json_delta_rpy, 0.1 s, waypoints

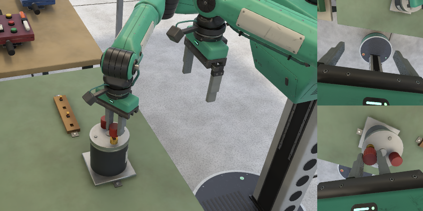R 711 68 183, 1 -1 -100, 54 -84 1, 28. L 560 205 400, 0 0 -100, 0 -100 0, 110. Camera 1004 870 914, -37 -71 -60, -91 39 10

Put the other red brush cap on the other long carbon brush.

{"right": {"position": {"x": 0.3, "y": 0.3, "z": -6.1}, "grip": 0.00}, "left": {"position": {"x": 0.1, "y": -0.5, "z": 0.0}, "rotation": {"roll": 0.0, "pitch": 0.0, "yaw": 0.7}}}
